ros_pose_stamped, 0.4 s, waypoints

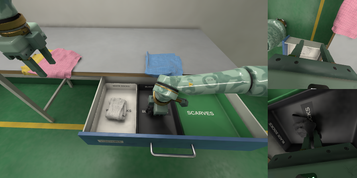R 537 -103 57, 23 2 -97, -97 4 -23, 10. L 560 300 286, 9 -1 -100, 100 -1 9, 55. Base. Head 0 48. Camera 253 0 515, 67 0 -74, 0 -100 0
right_pose: {position: {x: 0.5371, y: -0.1035, z: 0.0567}, orientation: {x: -0.690, y: 0.715, z: -0.075, w: 0.089}}
right_gripper: {position: 0.0100}
left_pose: {position: {x: 0.5602, y: 0.3004, z: 0.2856}, orientation: {x: 0.708, y: 0.704, z: 0.029, w: 0.033}}
left_gripper: {position: 0.0548}
base: {forward: 0.0000, left: 0.0000, turn_left: 0.000}
head: {pan: 0.000, tilt: 0.839}

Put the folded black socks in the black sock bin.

right_pose: {position: {x: 0.5168, y: -0.1033, z: 0.0415}, orientation: {x: -0.689, y: 0.713, z: -0.086, w: 0.095}}
right_gripper: {position: 0.0057}
base: {forward: 0.0002, left: 0.0003, turn_left: 0.000}
